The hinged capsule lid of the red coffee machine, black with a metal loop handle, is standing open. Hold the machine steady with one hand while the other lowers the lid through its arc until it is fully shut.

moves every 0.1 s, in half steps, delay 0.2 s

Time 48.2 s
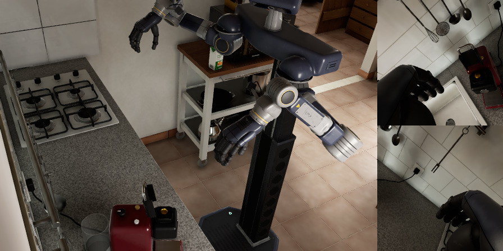C538 R466680601494599491418490444053t515513624i521580626m504582625r488582622l473584610e491675686 L539692464494600499591506541053t515487624i521420626m504418625r488417622l473416610e628690480

R523550408488488508500t500501500i500497500m500496500r500496500e466538444 L452512501497508507500t500501500i500501500m500501500l500500499
R523550408488488508500t500503500m500495500l500497500 L454512501497508507500t500494499i500505499m500503499
R523548408488488508500t499500500m500496500 L454512501498508506500t500498500i500501500m500501500
R523548408489488511500t500507499i500496499 L454512501498508506500t500494500i500503500m500502500
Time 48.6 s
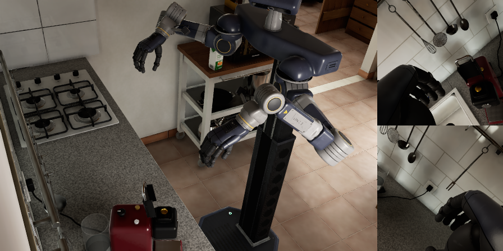C538 R470691579489598483425481437041t515520624i521574625m504577625r488575622l473577609e484681676 L528695464489599497593511535045t515484624i521424626m504423625r488424622l472422609e622692478

R523550408490488509500t501518496i500491498m500496499e480530441 L452514501497508507500t500501500i500498500m500500501
R523552408488486508500t500503500i500498500m500499500e486532437 L453514499499508508500
R521552409488486508500t500494501i500503500m500499500e490532438 L454514501499510508500i500498500
R519552409488488508500i500506501m500500501 L454514501497508507500
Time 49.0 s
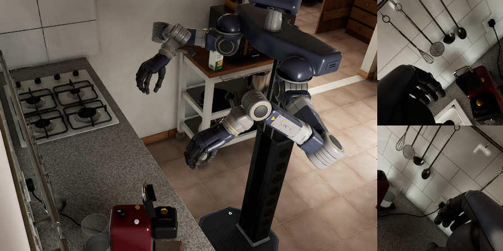C538 R475702558485595474433471432026t516530622i521568624m504573625r488574622l472576609e479688662 L517698463484599497594516529039t515480624i521426625m504425626r488424622l472422609e615695477

R519550409488488508500t500494501 L454514501497508507500
R516552410488488508500 L454518501497508507500
R514552409488488508500e506540436 L454518501497508507500
R514554409490488509500e510536437 L456518502497508507500e472510500
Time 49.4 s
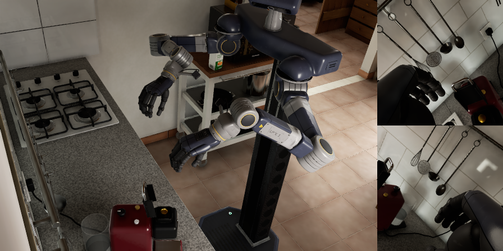C538 R479713537483592465442462428037t515521624i521573625m504573625r488574622l472576609e477696648 L506702463479598497595521523042t515482624i521425625m504424626r488424622l472422609e608698477

R512554410489488511500e514538437 L456518502497508507500
R509554411487488510500e520542439 L456520502497508507500
R507554410488488508500e524542439 L456522502497510507500
R505556412488490508500e529540438 L456522502499510508500
